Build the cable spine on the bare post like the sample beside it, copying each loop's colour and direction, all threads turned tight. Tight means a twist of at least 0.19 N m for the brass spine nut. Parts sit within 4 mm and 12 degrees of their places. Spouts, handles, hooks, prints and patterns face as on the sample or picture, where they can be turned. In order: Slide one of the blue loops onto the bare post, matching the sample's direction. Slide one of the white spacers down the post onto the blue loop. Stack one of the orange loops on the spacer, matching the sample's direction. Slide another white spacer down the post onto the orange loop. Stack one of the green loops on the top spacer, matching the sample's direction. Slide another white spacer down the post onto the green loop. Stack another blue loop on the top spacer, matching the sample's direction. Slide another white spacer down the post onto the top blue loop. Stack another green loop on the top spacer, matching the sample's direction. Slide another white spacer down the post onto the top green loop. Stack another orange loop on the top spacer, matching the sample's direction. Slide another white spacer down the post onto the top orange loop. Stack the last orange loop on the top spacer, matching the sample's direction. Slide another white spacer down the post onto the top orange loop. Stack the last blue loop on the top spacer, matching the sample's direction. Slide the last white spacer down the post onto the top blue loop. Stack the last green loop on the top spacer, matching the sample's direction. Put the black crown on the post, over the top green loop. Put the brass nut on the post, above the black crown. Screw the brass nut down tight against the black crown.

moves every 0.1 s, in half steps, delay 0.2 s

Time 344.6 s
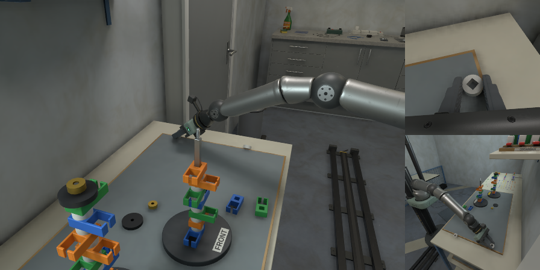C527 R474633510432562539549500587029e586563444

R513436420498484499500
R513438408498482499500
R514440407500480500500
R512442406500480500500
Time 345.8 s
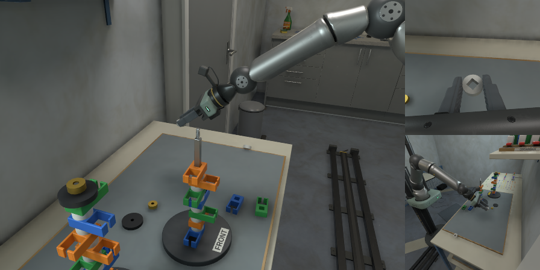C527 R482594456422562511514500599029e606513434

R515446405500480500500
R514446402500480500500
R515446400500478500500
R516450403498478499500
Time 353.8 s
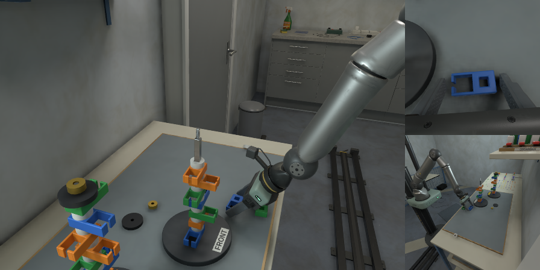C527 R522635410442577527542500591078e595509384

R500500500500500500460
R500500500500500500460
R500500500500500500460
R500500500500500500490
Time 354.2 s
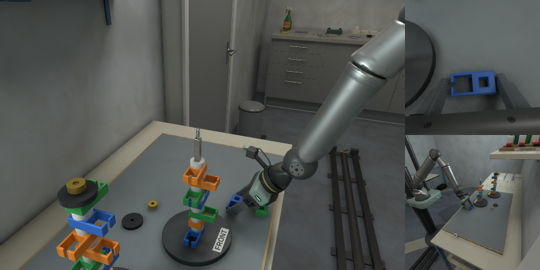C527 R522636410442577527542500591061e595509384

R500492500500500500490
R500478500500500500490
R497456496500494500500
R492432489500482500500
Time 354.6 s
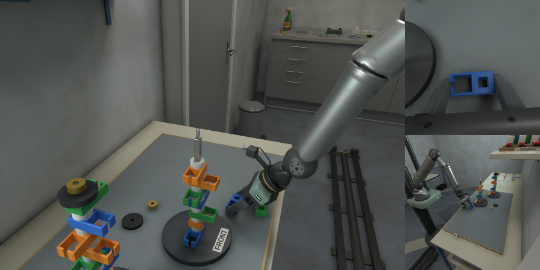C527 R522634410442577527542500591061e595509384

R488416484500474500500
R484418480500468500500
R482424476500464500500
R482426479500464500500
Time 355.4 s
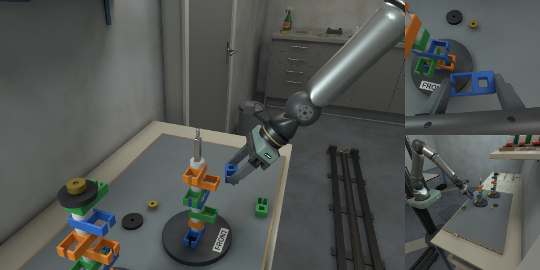C527 R516603402436577501501500600061e615493398

R482434476499464502500
R481436478500464500500
R482438476498464499500
R482438474498464499500
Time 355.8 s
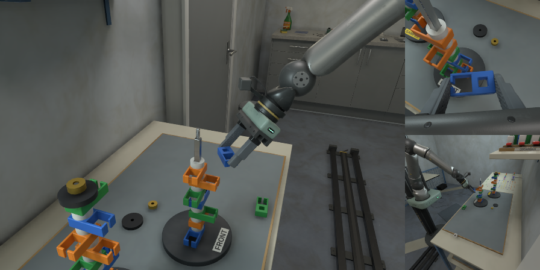C527 R513588397438577484474499596061e623492413

R483440477499464502500
R483444477499462502500e490518534
R483448477498462499500e483522527
R482452476498464499500e475526525
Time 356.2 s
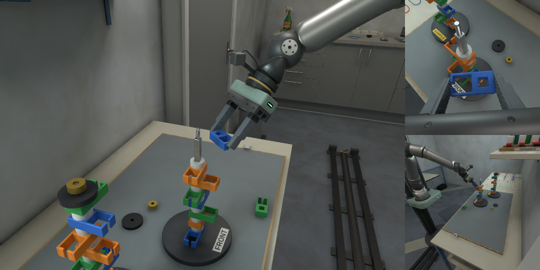C527 R509574392445577468448499586061e624494424

R482456476500464500500e471528523
R483458477500464500500
R483464477500464500500
R483472477499464502500
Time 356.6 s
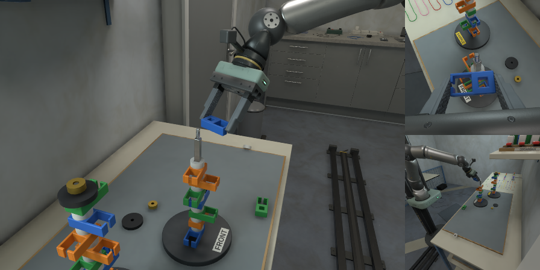C527 R505564387457577453426500568061e619500429

R483482477499466502500
R483490477500468500500
R486500480498472499500
R491508488498480499500
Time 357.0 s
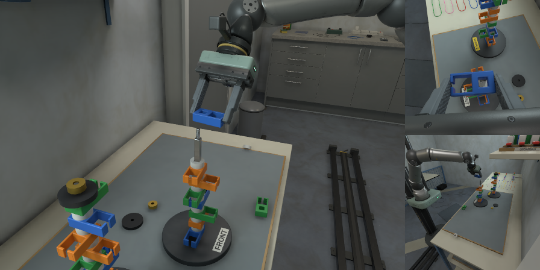C527 R502558382470577443411499545061e610508431

R496506495500490500500
R499502497
hold
R500500500500500500500
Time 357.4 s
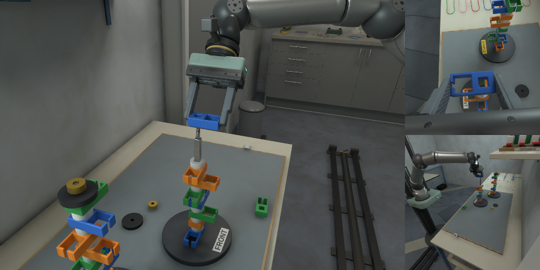C527 R500559380478577440406500534061e602514430

hold
R500506500
R499516502499498502500
R499524502
R500528500497500501500
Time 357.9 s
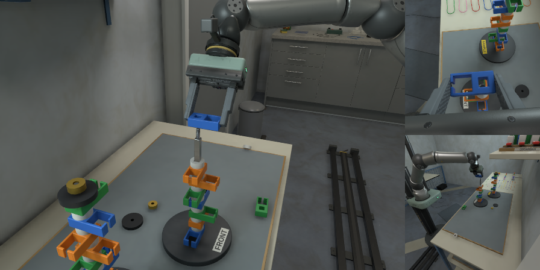C527 R500559380478577440406500534061e602514430

R500528500
R500522500
R500516500
R500512500
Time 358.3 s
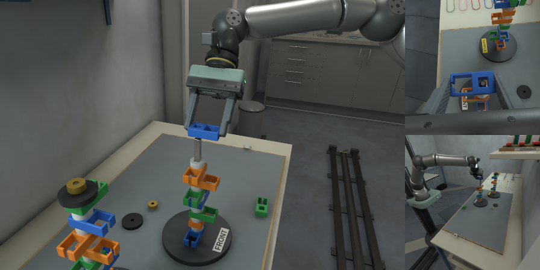C527 R500565380478576438406500533061e602516432

R500508500
hold
hold
hold
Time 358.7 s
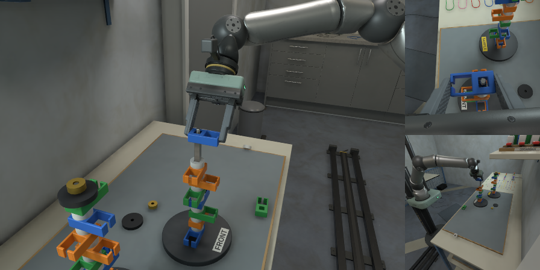C527 R500568380478576439406499533061e601517433

R500516500
R500532500
R498546499
R498550499
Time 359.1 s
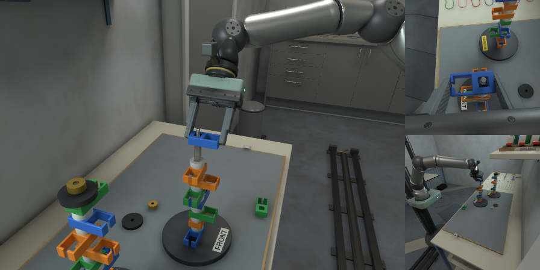C527 R500570380478576439406500533061e601517433

R501540498
R501522498
R500508500
R498502499
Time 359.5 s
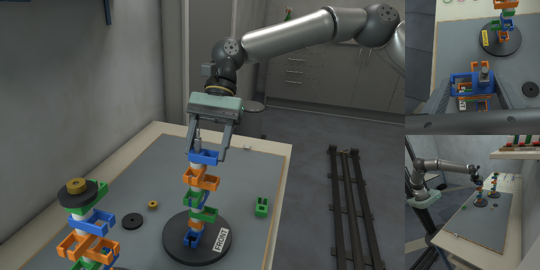C527 R500579380478576438406500533061e600520435

hold
hold
R498502499500500500515
hold
hold
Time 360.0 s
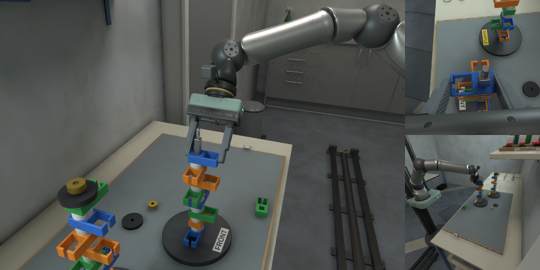C527 R500580380478576439406500533061e600520435

hold
R503492506
R507480516
R511472529500504500500
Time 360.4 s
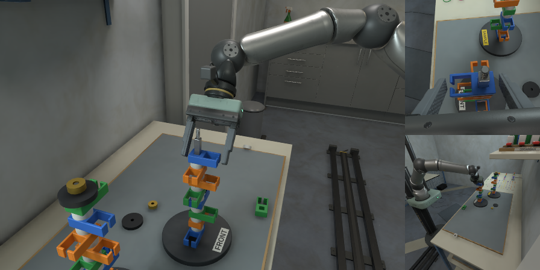C527 R500580380478576439406500533076e600520435

R516474541503512499500
R519484548504520497500
R520500550506528497500
R518514549507534495500
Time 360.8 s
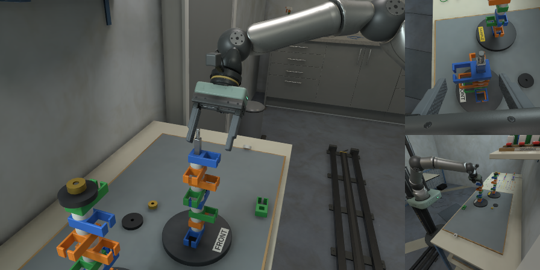C527 R503575387475577441408499539076e604516437

R517518547506536494500
R516520546506536494500
R516522546507536492500
R518520542507536492500
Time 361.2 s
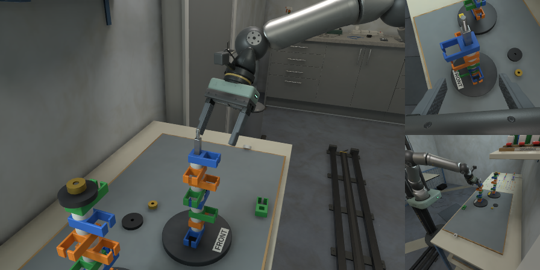C527 R507578398464580453421500561076e614508437

R518520542507536492500
R517522544504536493500
R517522544504536493500
R517522547505536491500
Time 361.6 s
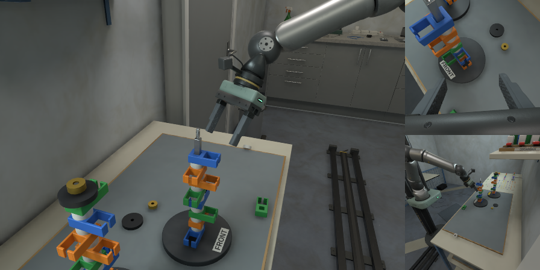C527 R510582407457584467441501581076e619501432

R518520545503536490500
R517520544502536492500
R517522544502536492500
R517520544502536492500
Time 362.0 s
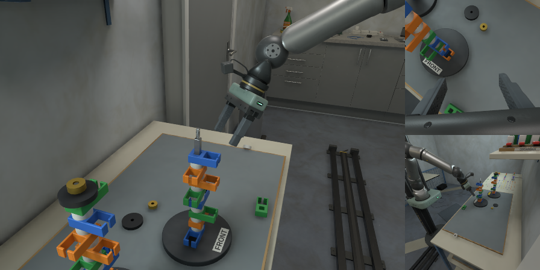C527 R514587418455588482465502594076e622497426

R517522544501536489500
R518520545500536491500
R517520544499536490500
R518520545499536490500
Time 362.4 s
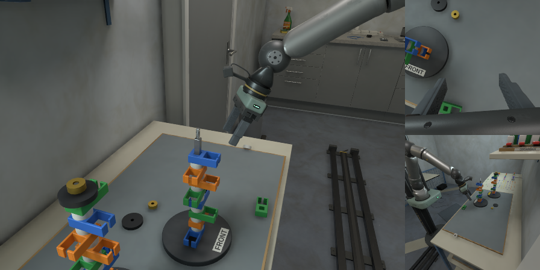C527 R518592427458591494493503600076e621495421

R516522546498536492500
R517522544498536492500
R518522545498536492500
R517522544498536492500
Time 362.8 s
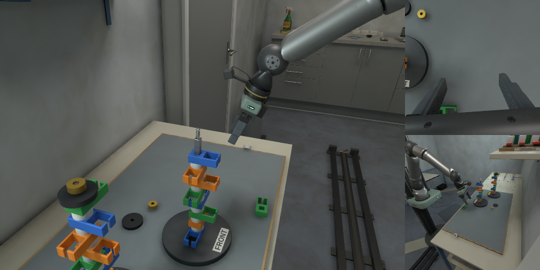C527 R521596437464593504521504598076e619495418

R518520545498536492500
R517522544495536493500
R517522544494536494500
R517522547494536494500
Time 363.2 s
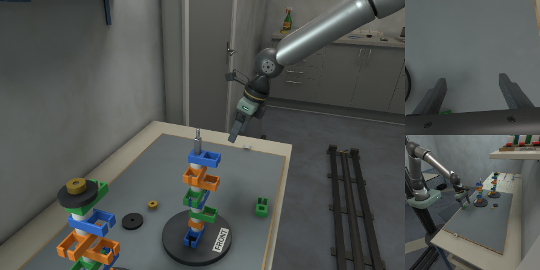C527 R525601447472595511547504588076e615497416

R518520545495536493500e485516514
R517520544494536494500
R518522545494536494500
R518522545493536496500
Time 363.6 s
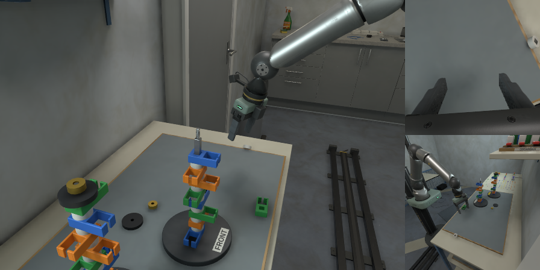C527 R529606457480597513570505571076e611500418

R517522544491536495500
R517520547491536495500
R517520544492536498500
R517520544492536498500
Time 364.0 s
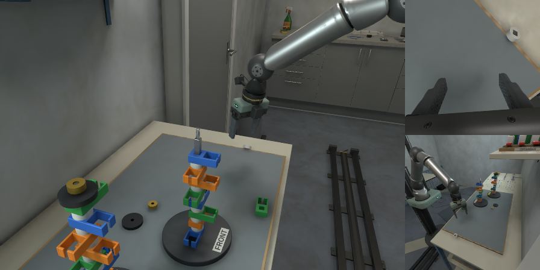C527 R533610467487598512587506549076e608504422

R518522545492536498500
R518522545491536500500
R518522545493536501500
R516520546493536501500
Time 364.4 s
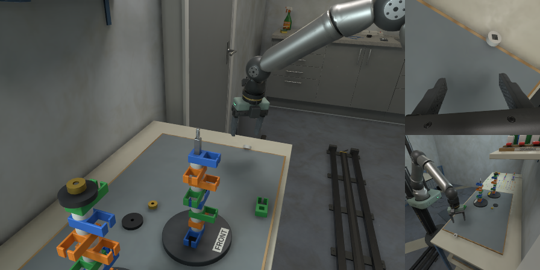C527 R536615477492599508597506523076e605509427

R517522544491536500500
R518522542492536502500
R518524542492534502500
R513528535495528502500
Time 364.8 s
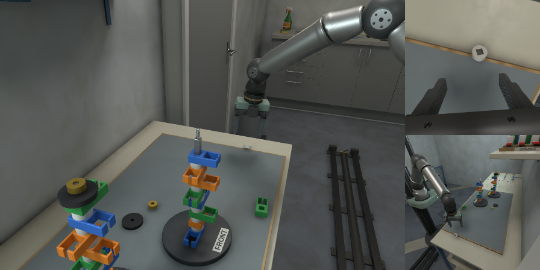C527 R540620487493600504600507494076e603515433

R508530523496518503500
R503522511497508501500
R502510505500502500500
hold
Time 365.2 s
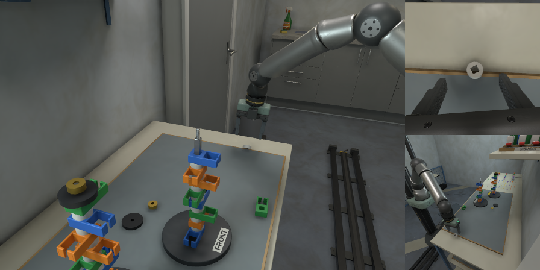C527 R543626493492600501597508476076e602520438

hold
hold
R500512500500500500470
R500524500
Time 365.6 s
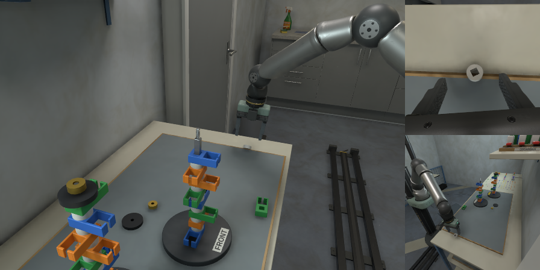C527 R543627494492600501597508476076e602521439

R500538500
R500544500
R501538498
R500522500
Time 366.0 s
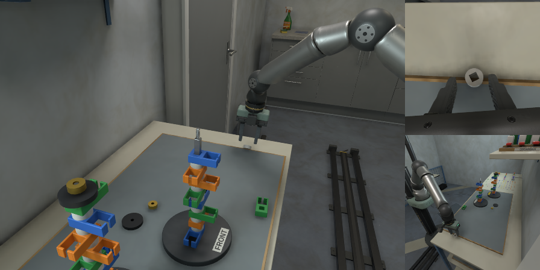C527 R543633494492600501597508476046e601523440

R500510500
hold
hold
hold
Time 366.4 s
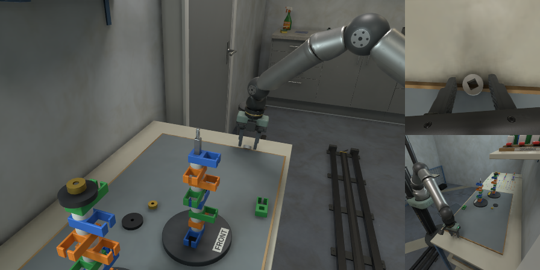C527 R543637494492600501597508476046e599526441

R500500500500500500460
R500500500500500500460
R500500500500500500462
hold
R500492500
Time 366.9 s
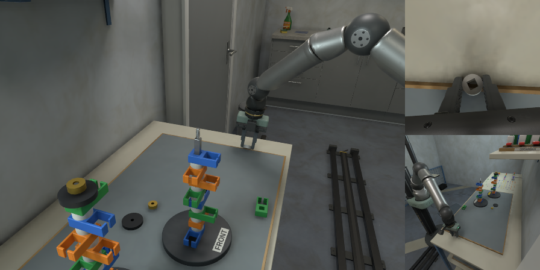C527 R543637494492600501597508476029e600526441

R500478500
R497460489502498501500
R487444470505492498500
R477432451509486496500
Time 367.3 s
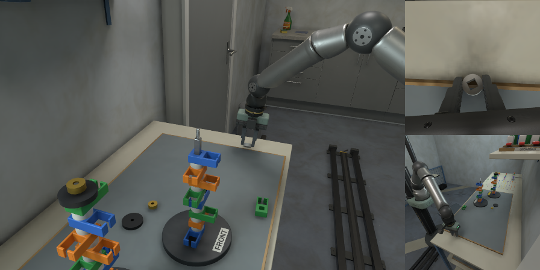C527 R543634493492600501597508476028e600525440

R472432436512482495500
R470436428512480495500
R466436421514480496500
R466438421514480496500
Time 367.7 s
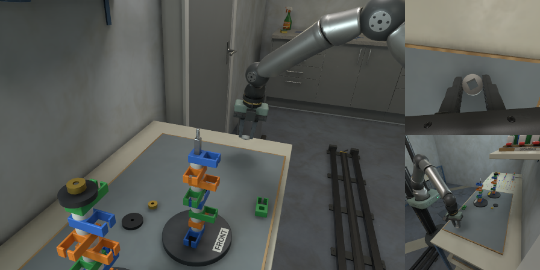C527 R538620482493599508599508487028e601515430

R466440421515480497500
R465440420514478499500
R465440420514478499500
R466440421514478499500
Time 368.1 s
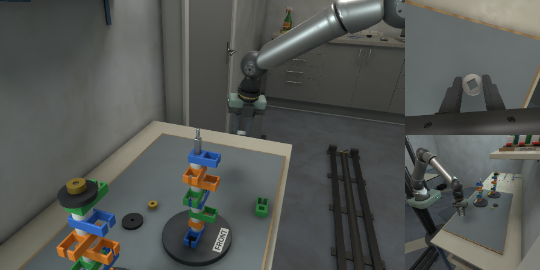C527 R530606464493598518600506504028e602506414

R465442420513478501500
R466440419515478502500
R464442418515478502500
R464442418515478502500
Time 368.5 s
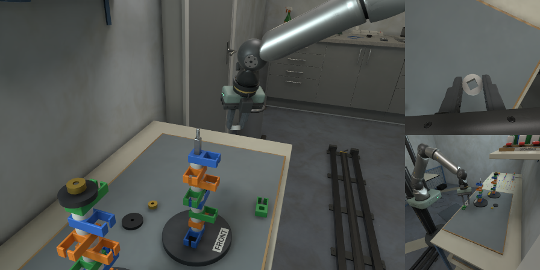C527 R523593446489596527598505521028e605500402

R464444418514478503500
R462444417516476504500
R463446415516476504500e513492468
R461448414515476506500
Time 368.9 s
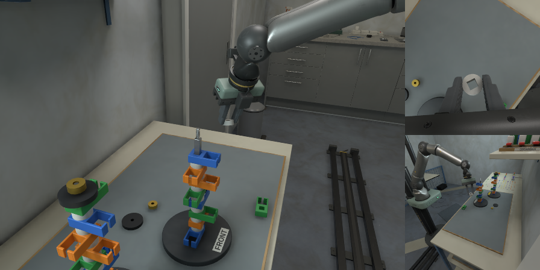C527 R515580428482592536592504538028e609497391

R463448415514476508500
R463452410514476508500
R460454408514474508500
R459460410514474508500
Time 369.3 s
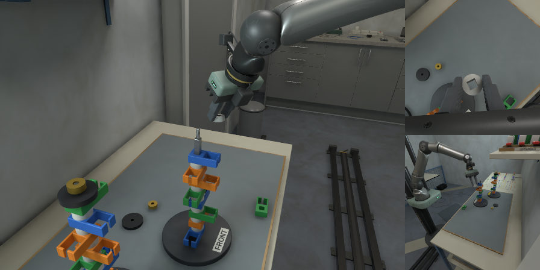C527 R507568409470586541583502555028e612495384

R461466411514476508500
R465476423511478509500
R476488445508484507500
R487496470504490505500
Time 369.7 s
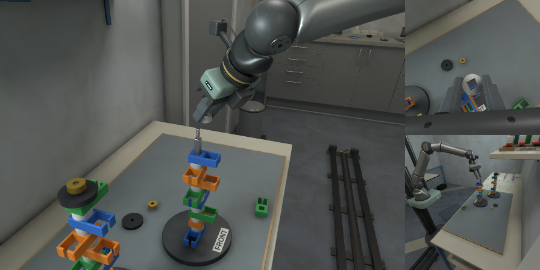C527 R498560389457579543571500570028e612496376

hold
R498500499
R499500502
hold
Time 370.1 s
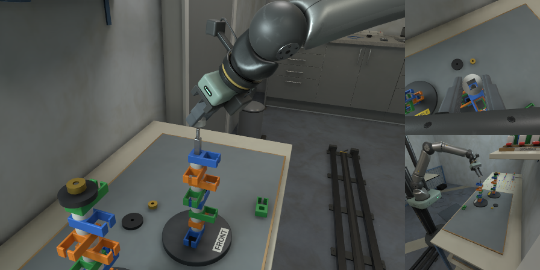C527 R496559383452577543567500574028e612497373

R500506500
R500516500502500501500
R500524500
R502530501
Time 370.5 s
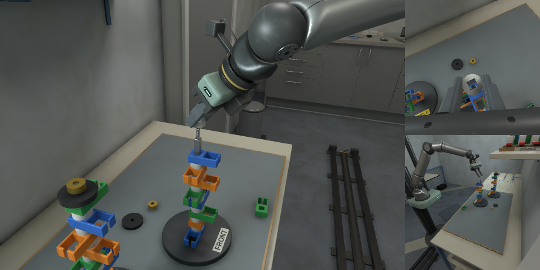C527 R496560383452577543567500574028e611497373

R500528500
R500522500
R500516500
R500512500
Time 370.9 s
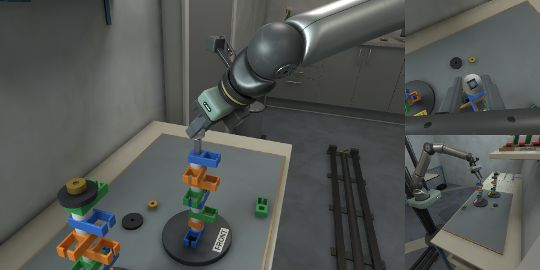C527 R496566383452576543567500574028e611498372

R500508500
hold
hold
hold
